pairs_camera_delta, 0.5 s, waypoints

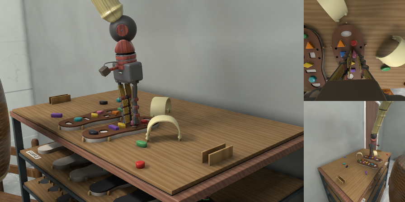R -62 51 1119, 8 96 28, 64 16 -75, 19. Base. Camera 369, -3 -97 -24

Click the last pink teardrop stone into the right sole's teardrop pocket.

position x=-1 y=+8 z=+2 grip=-9 | base forward=+0 left=+0 turn_left=+0.0
